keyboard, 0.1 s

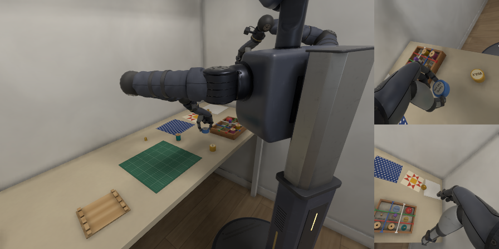R 314 140 1059, 0 100 0, -49 0 87, 96, tips 15 -12 123, 21 106 124, 4 106 125, -13 107 122, -28 104 102. L 75 454 914, 0 100 1, -96 0 -29, 24, tips 15 -20 124, 15 -73 125, 6 -44 68, -10 -40 60, -21 -40 54. Base. Camera 542, -3 42 91, 100 6 0

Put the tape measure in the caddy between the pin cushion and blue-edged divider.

L> d15 r4 w19 e1 x15
